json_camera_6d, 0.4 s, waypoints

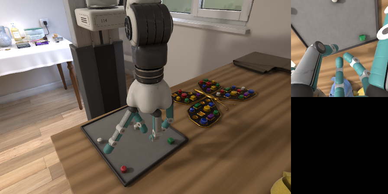R 12 87 443, 3 85 52, 81 29 -51, 19, tips 0 -17 147, 113 -36 129, 10 14 147, -10 14 147, -111 -36 131. Camera 385, -2 -86 -52
{"arm": {"position": [0.012, 0.087, 0.443], "rotation": [0.580, -0.437, 0.687, 0.814, 0.285, -0.506], "gripper": 0.019, "thumb": [0.000, -0.017, 0.147], "index": [0.113, -0.036, 0.129], "middle": [0.010, 0.014, 0.147], "ring": [-0.010, 0.014, 0.147], "little": [-0.111, -0.036, 0.131]}}

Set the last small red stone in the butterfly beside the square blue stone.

{"arm": {"position": [-0.055, 0.120, 0.392], "rotation": [0.496, -0.453, 0.741, 0.868, 0.240, -0.435], "gripper": 0.019, "thumb": [0.000, -0.017, 0.147], "index": [0.113, -0.036, 0.129], "middle": [0.010, 0.014, 0.146], "ring": [-0.010, 0.014, 0.147], "little": [-0.113, -0.037, 0.129]}}
